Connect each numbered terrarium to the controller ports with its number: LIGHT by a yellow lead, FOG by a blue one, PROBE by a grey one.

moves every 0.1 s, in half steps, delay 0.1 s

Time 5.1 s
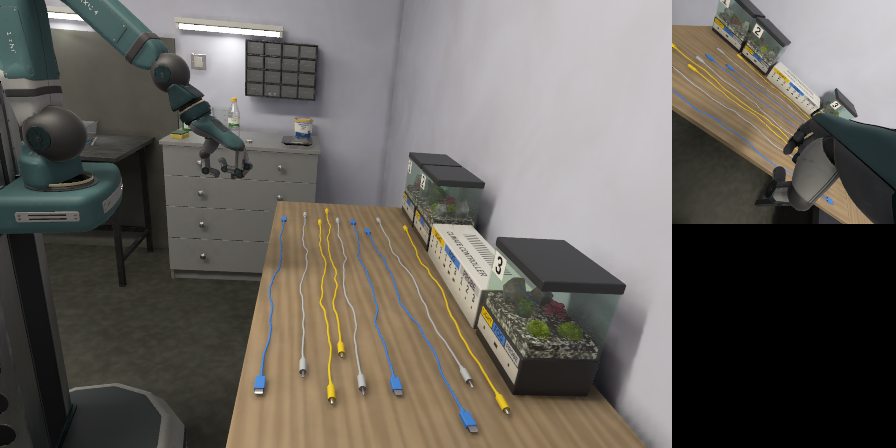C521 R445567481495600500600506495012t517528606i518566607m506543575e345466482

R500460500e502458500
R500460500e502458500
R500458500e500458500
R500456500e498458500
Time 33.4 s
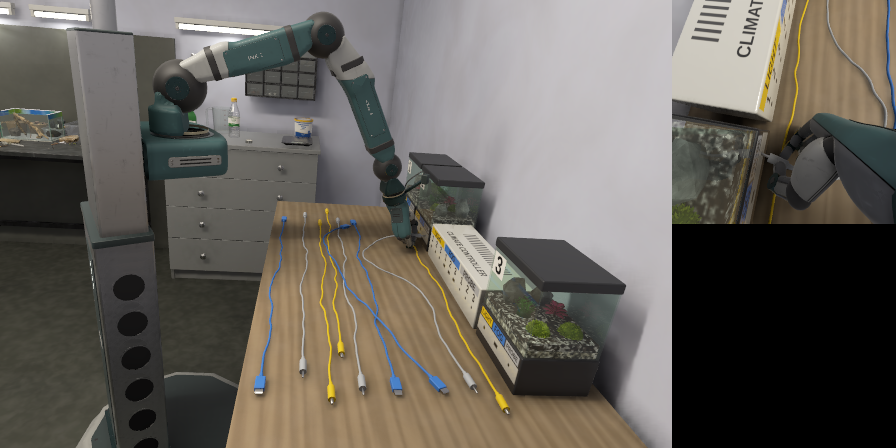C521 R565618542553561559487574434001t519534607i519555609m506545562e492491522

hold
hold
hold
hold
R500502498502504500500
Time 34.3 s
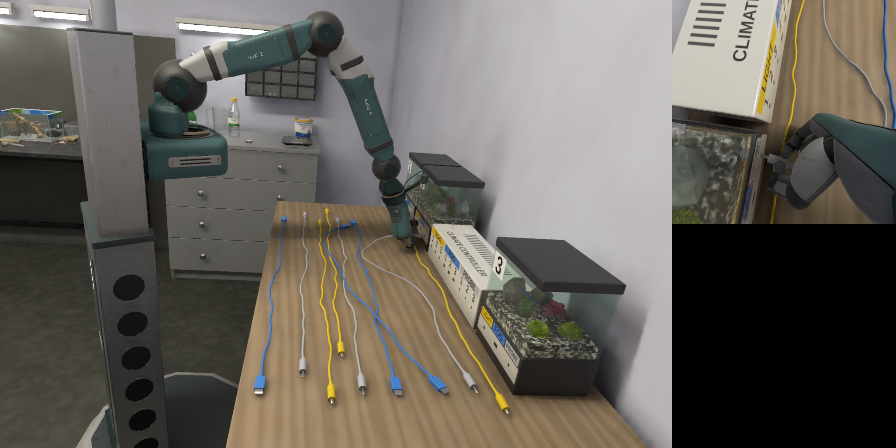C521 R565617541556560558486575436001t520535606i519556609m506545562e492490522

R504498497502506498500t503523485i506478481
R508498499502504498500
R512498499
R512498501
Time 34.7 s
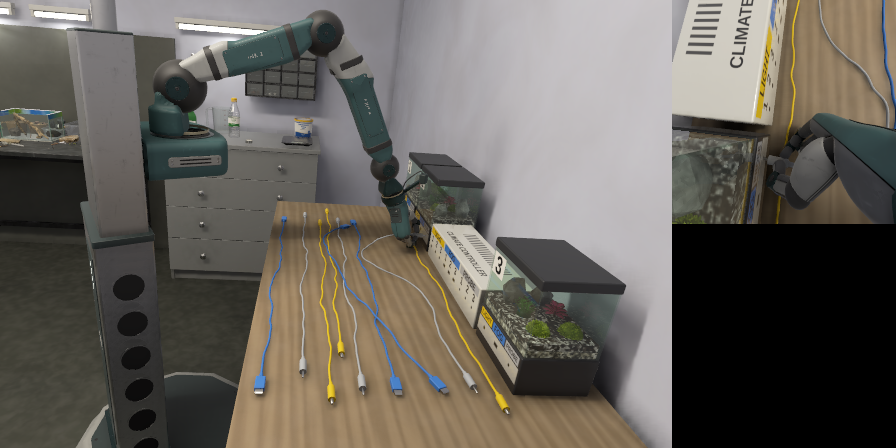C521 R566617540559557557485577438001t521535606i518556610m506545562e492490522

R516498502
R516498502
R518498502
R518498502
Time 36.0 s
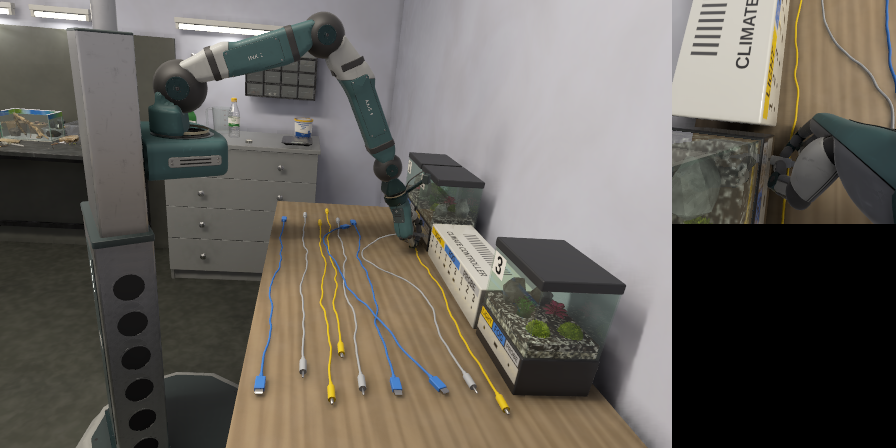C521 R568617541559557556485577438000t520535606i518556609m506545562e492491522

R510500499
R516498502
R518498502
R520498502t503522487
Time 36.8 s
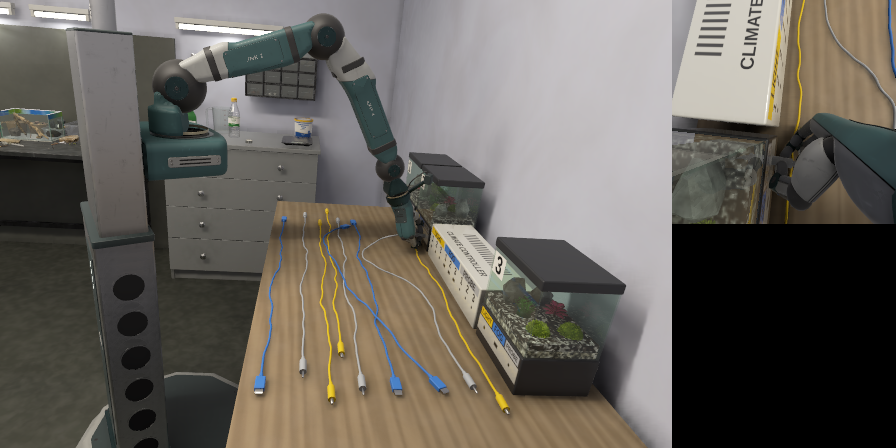C521 R569617541559558556485577438000t518535606i518556609m506545562e492492521

R502498502
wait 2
R502498500t502512494i503487491
R500500500t500499500i500499500
R498500500t500498500i500502500
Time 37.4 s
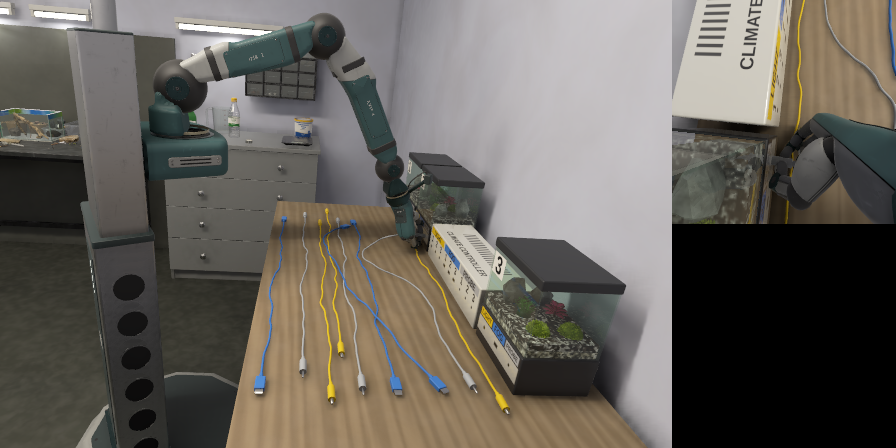C521 R569617541559557556485577438000t518535606i518556609m506545562e492492522

R498498500t500495501i500504500
R498496500t499489500i499513499m500499503
R496496500t497480504i497526498m500499506
R492494499t497481511i496531512m500500507
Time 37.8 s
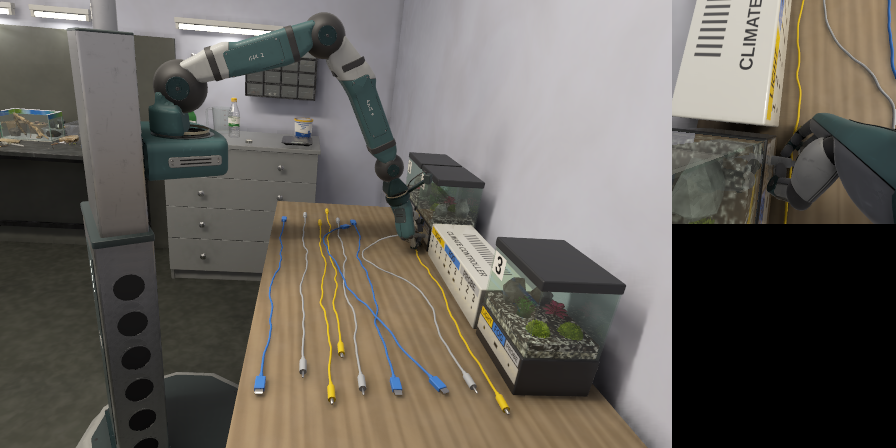C521 R569616541559557556485577438008t518530606i518561609m506545563e492491522

R486488498t498478517i498523516m500500506
R476476499500498500500t502484514i500510514m500500506
R466470500498496500500t500489507i501507506
R461464505496488498500t499496502i500507502m500500503
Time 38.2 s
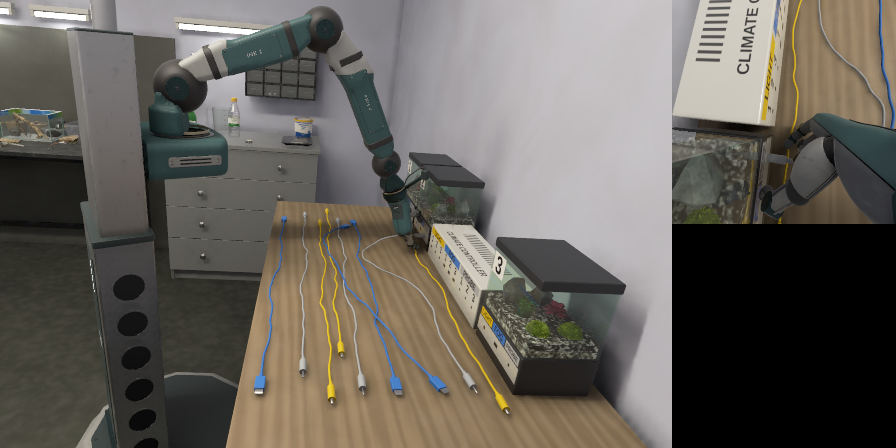C521 R566613540559557557485577438047t516505623i515589624m506544571e490487521

R458464513493478495500t499498500i500503500
R453476525487462490500t499499500i499500500m500500501
R450488534482450486500i500498500
R445496538480444483500i500499500
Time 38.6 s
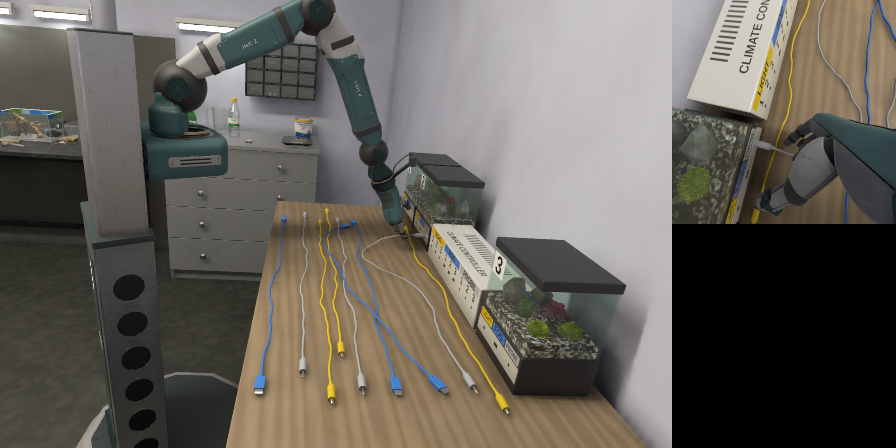C521 R557607543552558563499573432054t516500624i515594626m506544574e485479522

R441500537478444483500
R431500538478444483500
R423498539478444481500
R419498541478442481500
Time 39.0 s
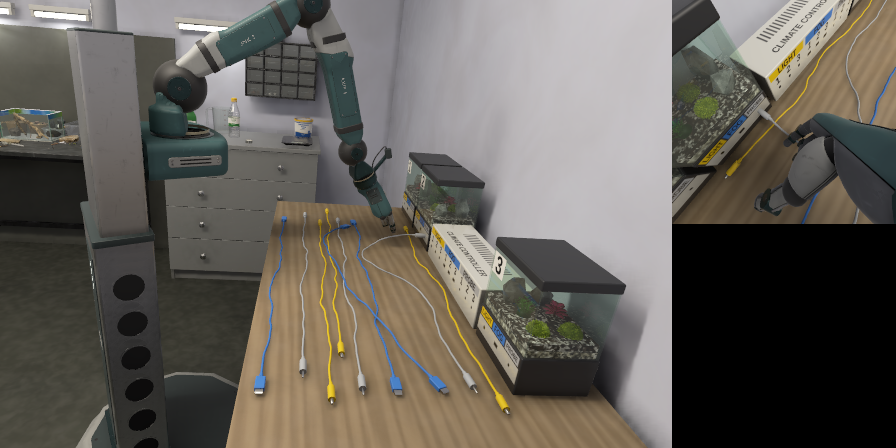C521 R543606550531564570537560429053t515500624i515593626m506544574e482475525

R419498541476442481500
R419500541476444481500
R419502541478444481500
R419506541478444479500
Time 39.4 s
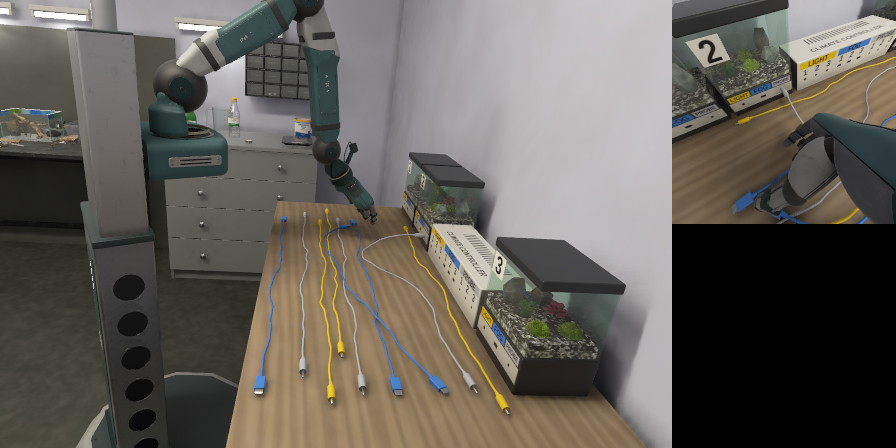C521 R525606558512573568572541444053t515500624i515593626m506544574e478472530

R421512539478444479500
R425516537478446479500
R431516536480450480500
R446514528486464486500
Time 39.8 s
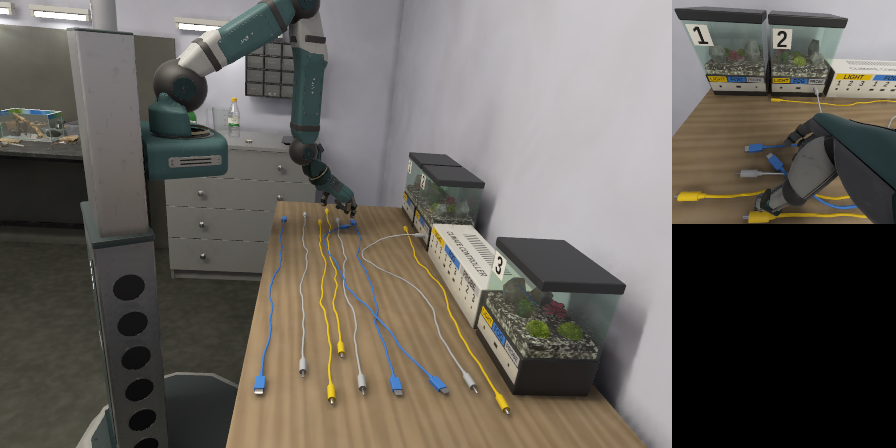C521 R508609565498583556594520473053t515500624i515593626m506544574e476473538

R465508520493478491500
R482504512497488496500
R491502505
hold
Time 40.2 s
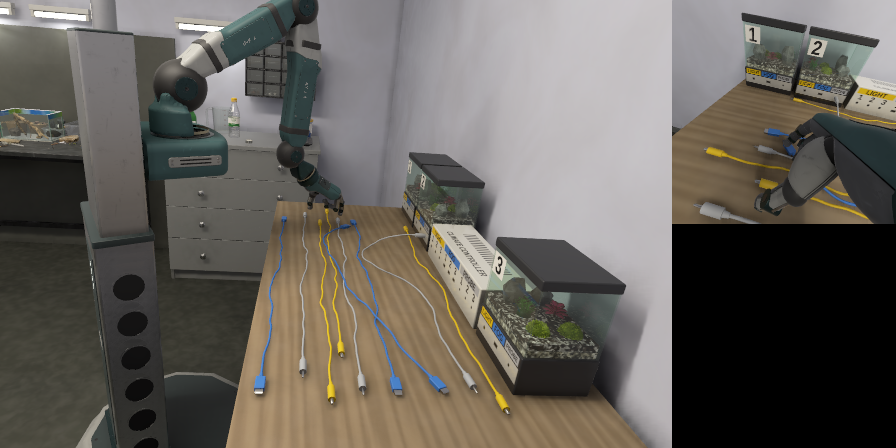C521 R500611568495587549599511491053t515500624i515593626m506544574e475476543

hold
hold
R507518507
R513534512
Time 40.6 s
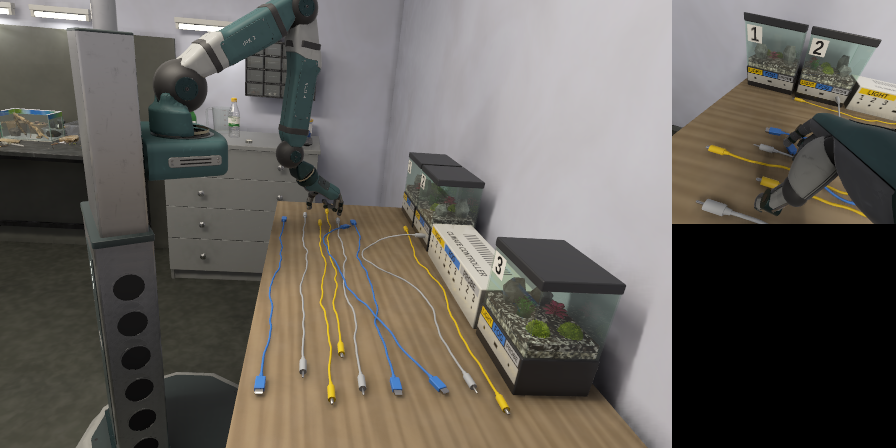C521 R500611569495587549599511492053t515500624i515593626m506544574e475476543

R509536509
R504528502
R500520500
R498512498
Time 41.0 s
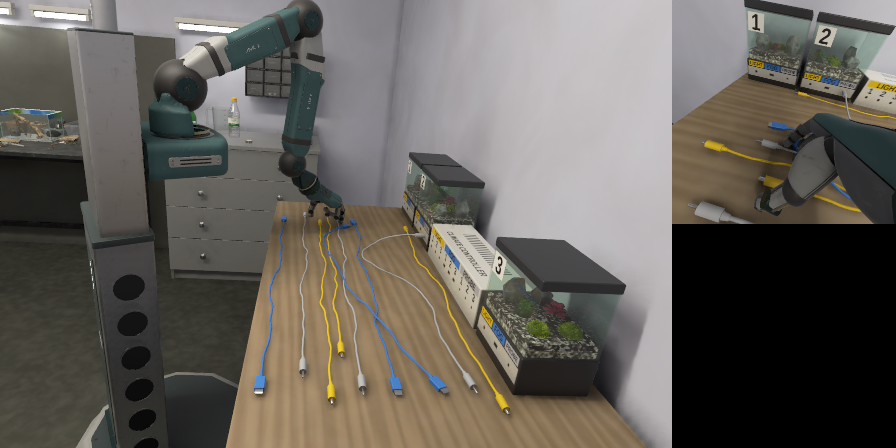C521 R501618570494587549599511492053t515500624i515593626m506544574e478482546

R490506499500498500500
R482502498
R478500497500496500500
R478500497
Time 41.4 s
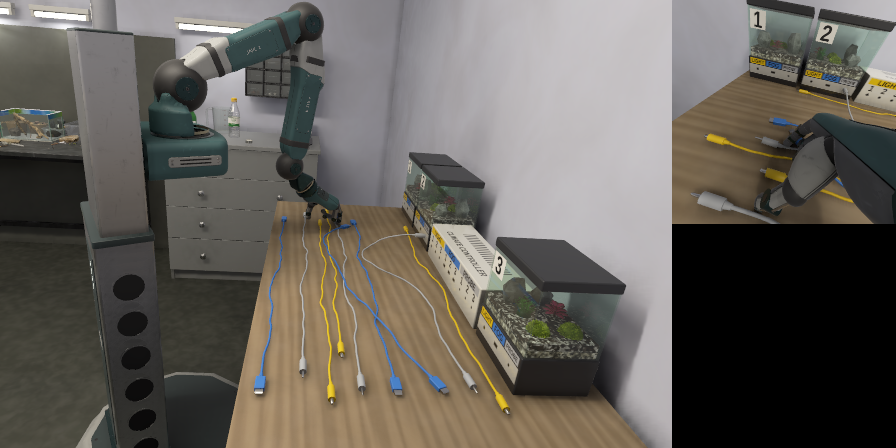C521 R499619570494587549599511493053t515500624i515593626m506544574e479484547

R484498498
R492496501
R498496502
hold
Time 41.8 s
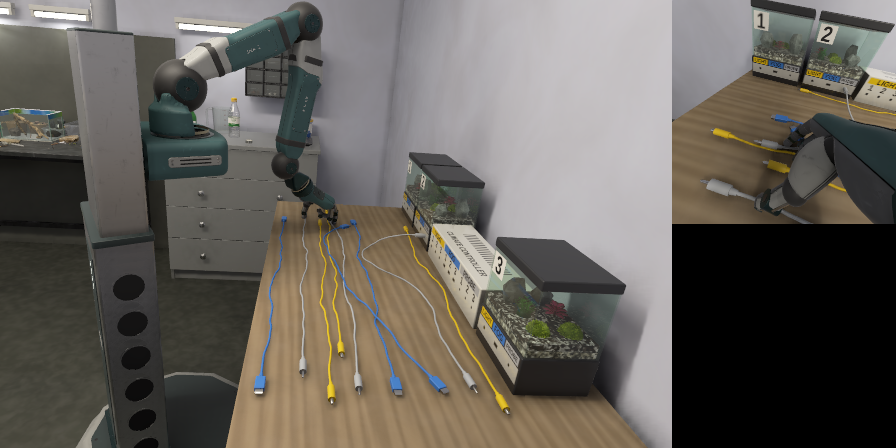C521 R496619570493587549599511494053t515500624i515593626m506544574e478484547

hold
hold
hold
hold
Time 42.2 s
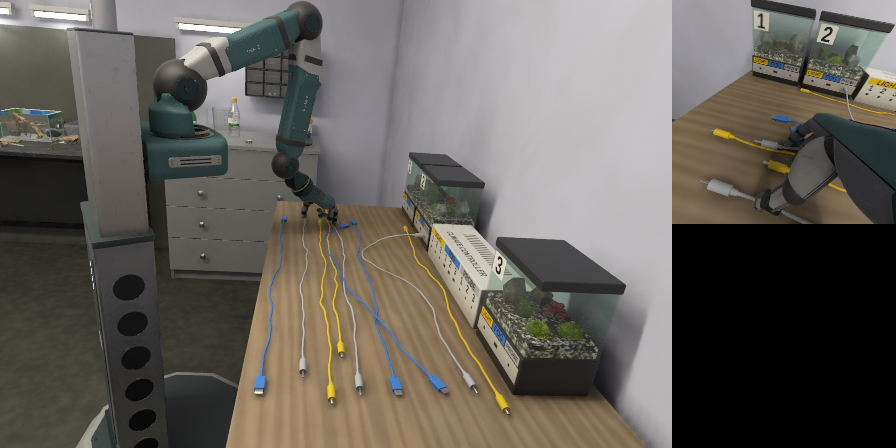C521 R496619570493587549599511494053t515500624i515593626m506544574e478484547

R500492500t500506498i499492494
R502484500t501511491i500489487
R510478501504502497500t500513485i501487483
R522476503509508495500t500510484i501490487
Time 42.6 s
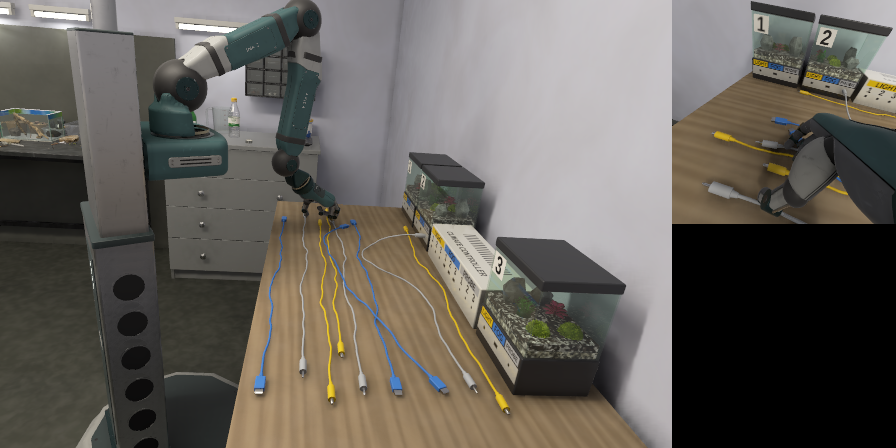C521 R496617570493587549599511494044t516506622i515585620m506544574e477482547

R541488507515514490500t500510489i501490493
R559502511522518486500t501507496i499500500
R569514512526520485500t501507498i501495498m500500499
R569516510526520485500i501495500m499500500
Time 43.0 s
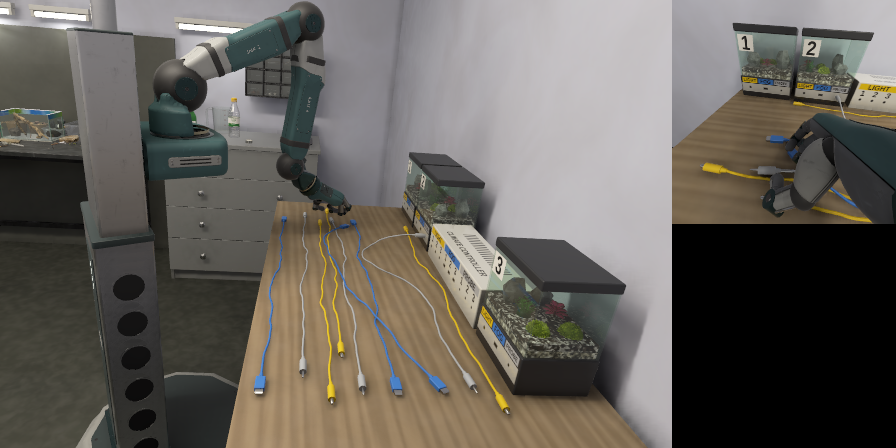C521 R507615572506580560599505484025t516520607i516575608m506544574e479484546

R554514506522514488500i501494499
R534510504513508491500t500501500m500500501
R516504500507504495500
R506500499t500501500i500498500
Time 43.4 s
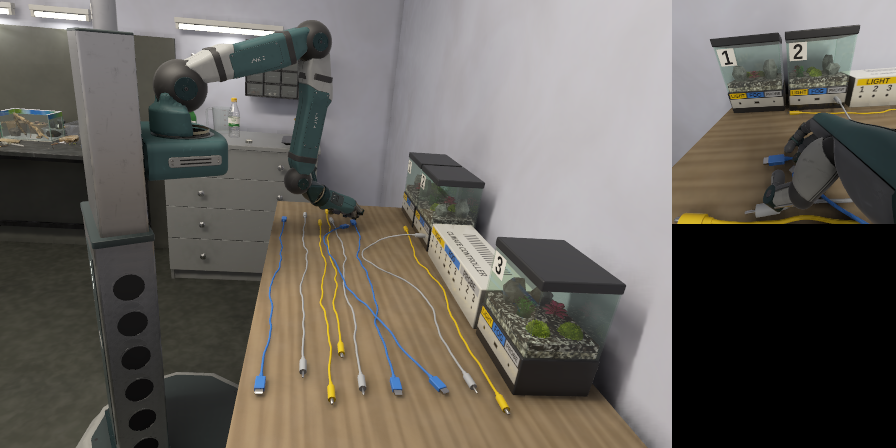C521 R517617574517570569597500476018t517523606i517569607m506544574e484494546

Rt501509497i502490496m500500498
Rt500502500i500500501m500499500
Ri499502501m500499500
Rm500500501
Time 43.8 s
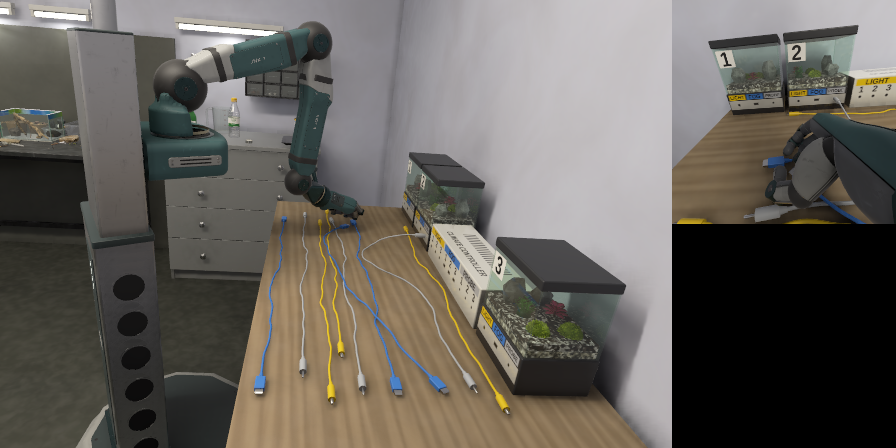C521 R517617574518570569597500476011t517528605i518565607m506543574e485495545

R502502500t500497500i499503500
R515508508t500498500
R527514513t500499500i500501500
R529520513
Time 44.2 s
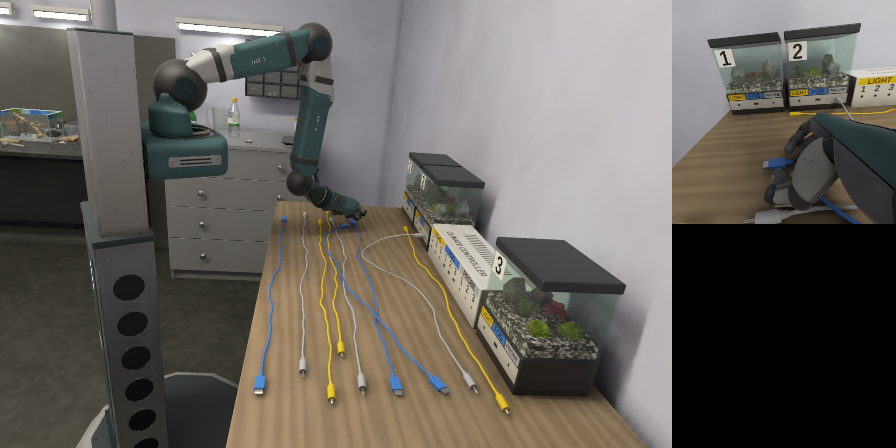C521 R519618575518570569597500476017t517525606i517569608m506543574e485495545

R523522511
R513524506
R506522503
R502518500
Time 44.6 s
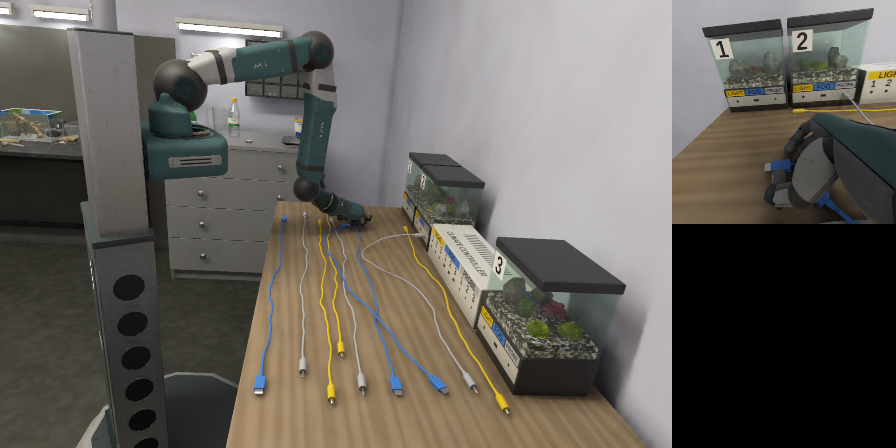C521 R523622577518570569597500476017t517525606i517569608m506543574e486500546

R502512498
R500508498
hold
hold
hold
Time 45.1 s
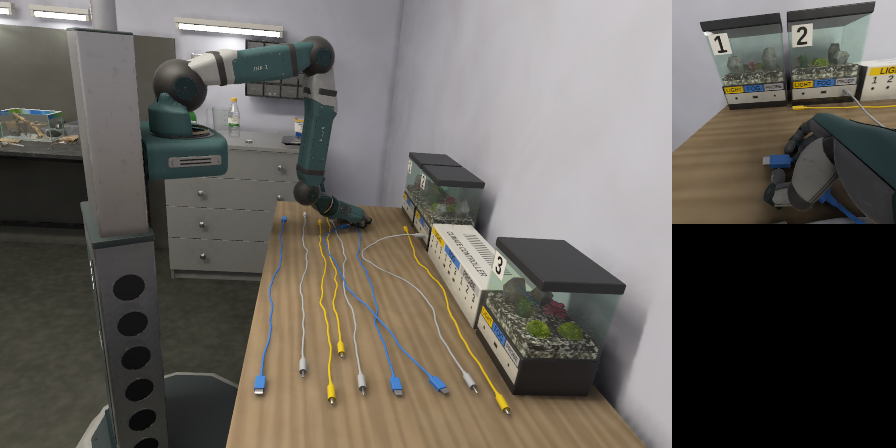C521 R524625577518570569597499476017t517524606i517569608m506543574e487503546

hold
Rm500500501
Rt500501500i500499500
Rt500505500i500495500
hold
Ri500495500
Ri501495500
Ri501495500
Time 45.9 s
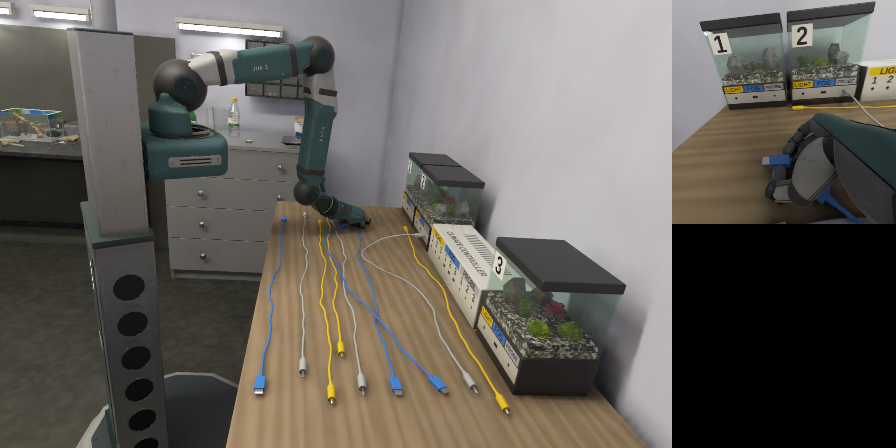C521 R524625577518570569597499476010t518529606i518565608m506543574e487503546

Rt500497500i501495500
Rt500503499i501495498m500501500
Rt501514494i502486492m500500498
Rt502524488i504479486m500500497
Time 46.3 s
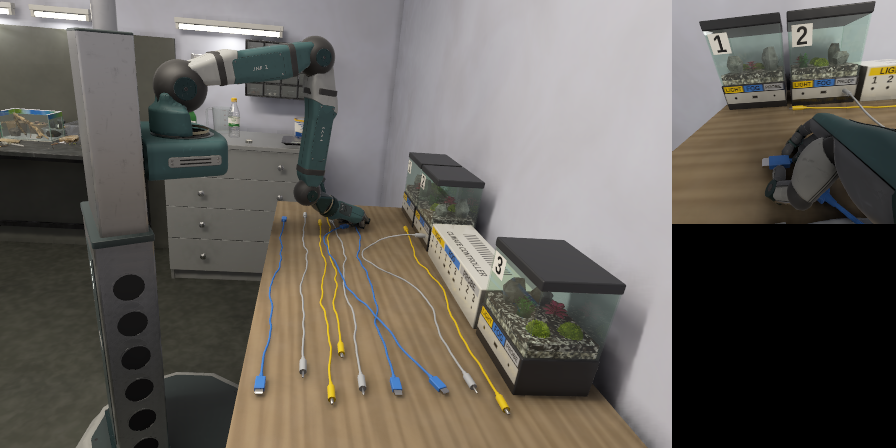C521 R524625577518570569597499475008t518529606i518561608m506543573e487503546

Rt503524487i505478485m500500497
Rt503523487m500500497
Ri505478486m500500497
Rt502524485m500500497
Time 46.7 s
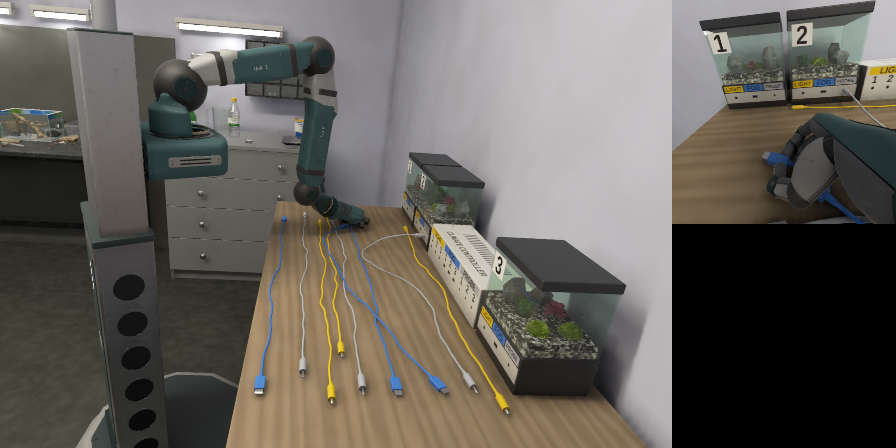C521 R524625577518570569597499475004t519532607i519559607m506543569e487503546

Rm500500497
hold
R500498500i505478485m500500497
R500490500
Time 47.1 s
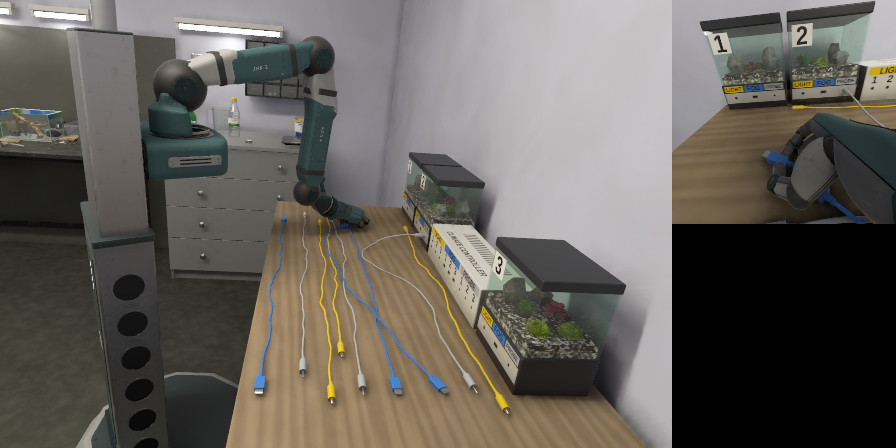C521 R524625577518570569597499476003t519533607i518559608m506543566e487503546

R494478497503504504500t501521485i505479485m500501497
R485466490505508513500t501517488i504482488
R470462480507514527500t500513491i503486491m500501497
R453464470511524540500t499510494i502489494m500501498
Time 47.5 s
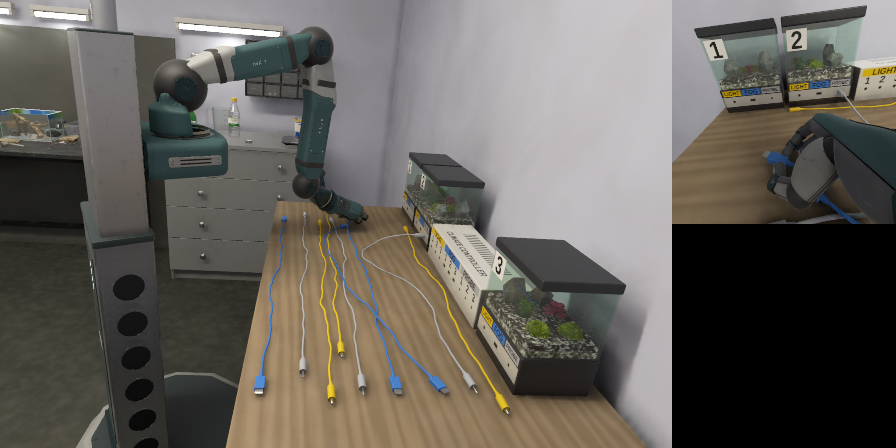C521 R521620576516569570596507472004t519533607i518559608m506544563e486497546

R442472463513530546500t499512493i502488493m500501499
R438480460510534550500t500514491i503486491
R442488465508536551500t501517490i504484490m500500501
R449494474506538551500t501519488i504482488
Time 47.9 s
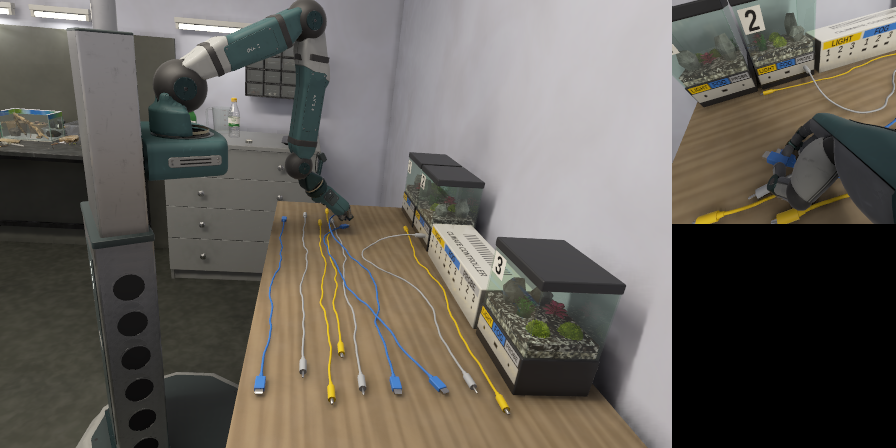C521 R509614568509568573579540453004t519533607i518559608m506545562e480483542

R468496494502540551500t502521486i505480486
R495496522500540550500t502523484i505478484
R521500545494540550500
R535506559490542547500
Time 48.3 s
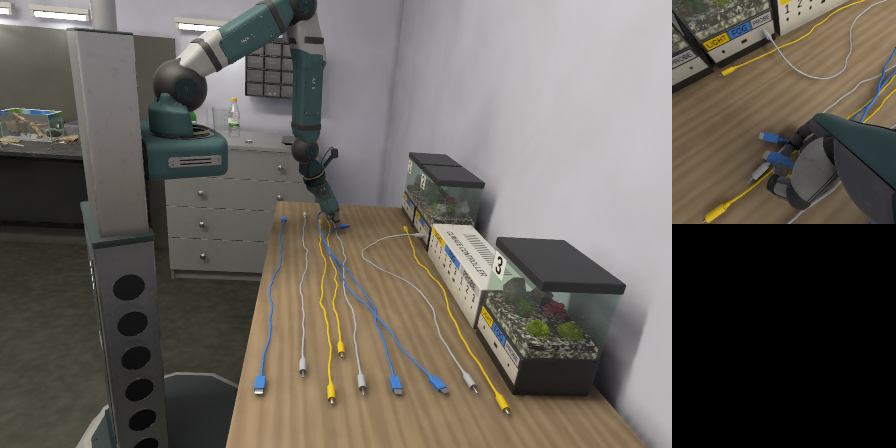C521 R504614568506569572548562437004t519533607i518559608m506545562e474474541

R547512560487544545500
R558516557483544540500
R573518547482542534500
R584518536483540526500
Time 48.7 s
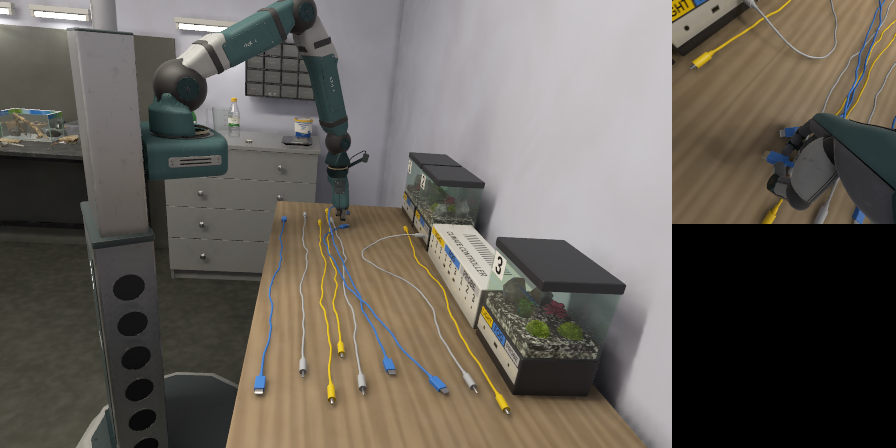C521 R515617581505578562499562422004t519533607i518559608m506545562e474478547

R576516523486532518500
R555514515493518511500
R529510508498508504500
R514504504500504500500
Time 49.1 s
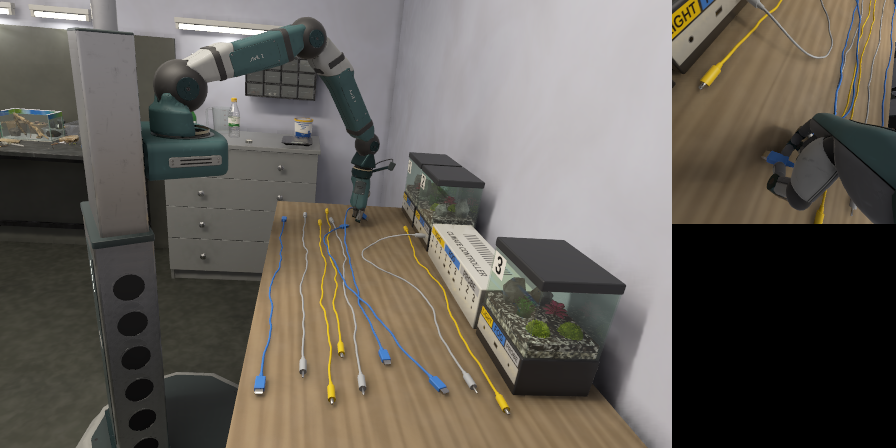C521 R529620585506584554476553419004t519533607i518559608m506545562e481492550

Rt501519487i504481487
Rt500515490i503484490m500501498
Rt499511493i502488493
R500500500500500500500t500510494i502489494m500500499
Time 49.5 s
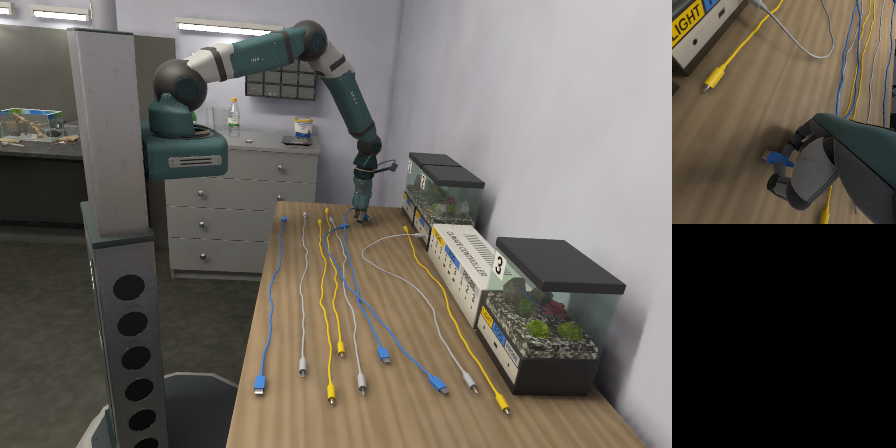C521 R530621586507584554475554419004t519533607i519559608m506545561e482494550

Rm500500501
Rt500510495
Rt500505497i501495497
Rt500499500i499500500m500500499
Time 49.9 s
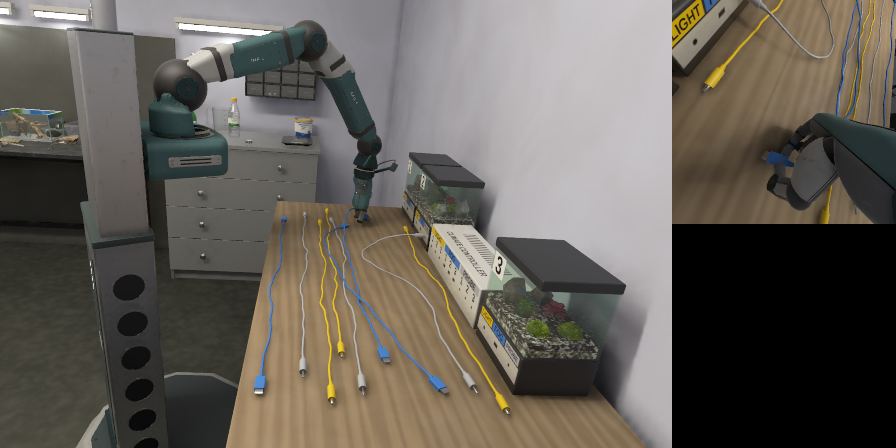C521 R530621586507584553475553419005t519533607i519559608m506546562e482494550

Rt500498500i499502500
Rt500495502i499504500
R500496500t499489499i499512499m500499503
R500488500t497481504i497524505m500497507
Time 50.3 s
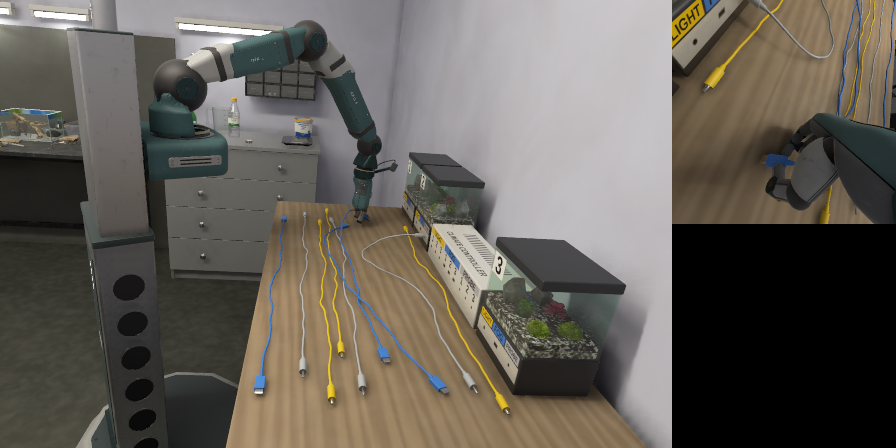C521 R530621586507584553475554419010t519529608i518562608m506546561e482494550

R500476498500498500500t497480512i497528517m500499507
R502464496502494498500t499479516i498522516m500500506
R509464489507486493500t499487512i500511510m500500506
R518468482512474487500i501505503m500500506
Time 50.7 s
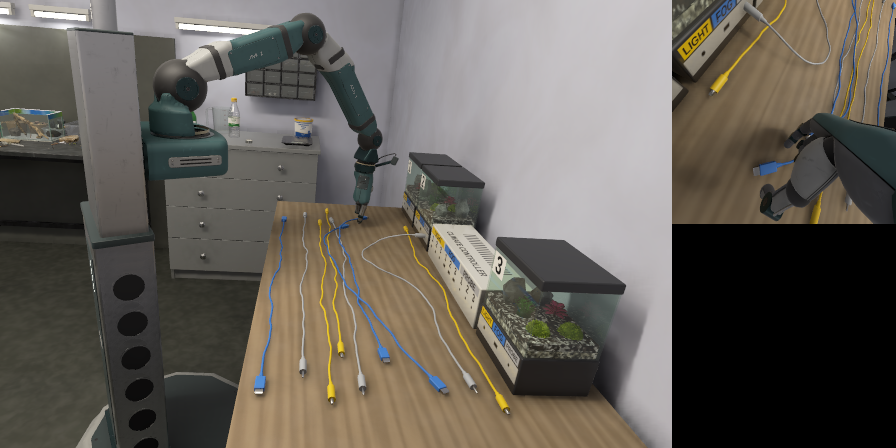C521 R531615585507583555479555419048t517505621i514592624m506544569e480490549

R525474475513464479500i501501501
R528480471513456475500t499499501
R530482469511450471500t500498501i500499500
R532482468508450467500t499499500
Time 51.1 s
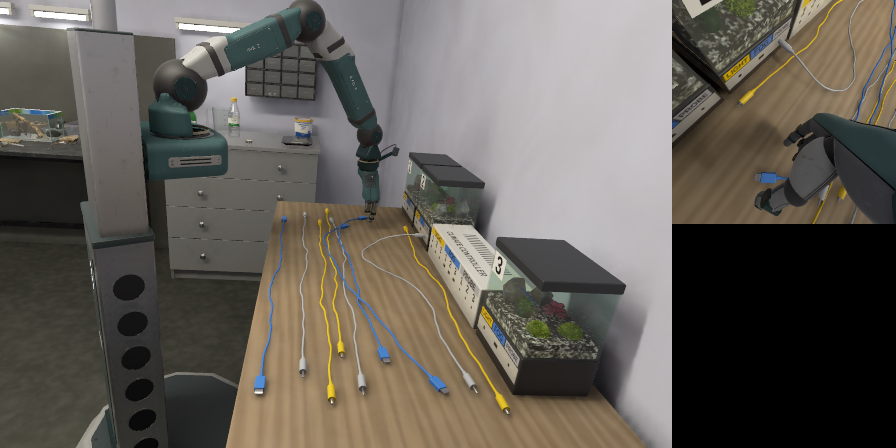C521 R536609580502577564511563423053t516501624i515594626m506544574e480483543

R532486468504452466500
R532492470500452466500
R532500472496452463500
R530506471492454463500
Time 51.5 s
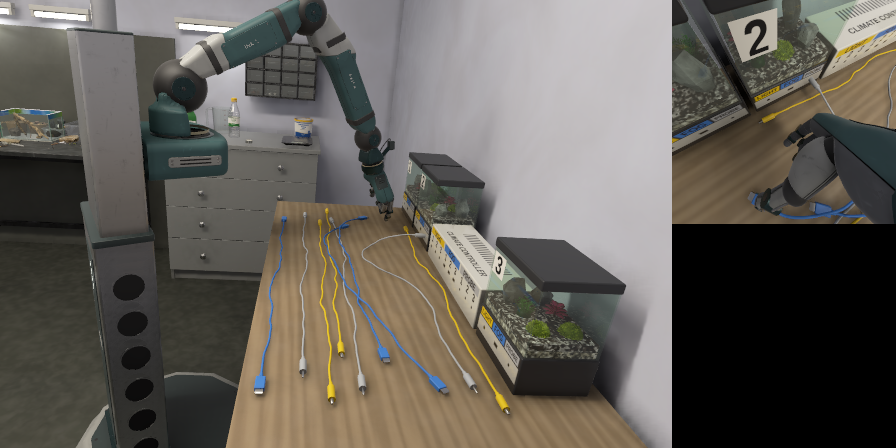C521 R543607574498576565552556436053t515501624i515593626m506544574e481479537

R530510471490456463500
R530512471486456462500
R525512473484458462500
R523510477482464464500
